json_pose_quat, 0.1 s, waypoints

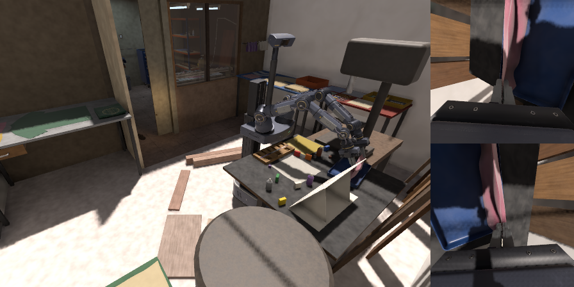R 752 -117 922, 52 0 -85, 85 1 52, 2. L 750 57 924, 52 0 -85, -85 -1 -52, 2. Base. Camera 989 -1538 1759, -64 58 -51, 67 74 0
{"right": {"position": [0.752, -0.117, 0.922], "rotation": [0.192, 0.677, 0.684, 0.193], "gripper": 0.002}, "left": {"position": [0.750, 0.057, 0.924], "rotation": [0.192, -0.684, 0.677, -0.193], "gripper": 0.002}, "base": [0.000, 0.000, 0.000]}

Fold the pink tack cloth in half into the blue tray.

{"right": {"position": [0.739, -0.117, 0.916], "gripper": 0.001}, "left": {"position": [0.737, 0.058, 0.916], "rotation": [0.191, -0.684, 0.678, -0.192], "gripper": 0.000}, "base": [0.001, 0.001, 0.001]}
